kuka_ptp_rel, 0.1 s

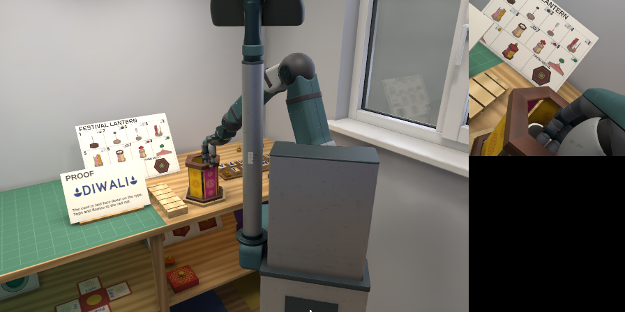R joints -53 12 119 7 10, 363 436 171, -3 12 -99, 70 71 6, 19, tips 15 29 124, 21 64 125, 4 64 126. Torso joints 568. Base. Camera -910 1 729, 90 23 -37, 24 -97 -1

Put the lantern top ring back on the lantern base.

PTP_REL {A1 0.01, A2 0.07, A3 0.08, A4 -0.14, A5 -0.01}
GRIP(4.8)
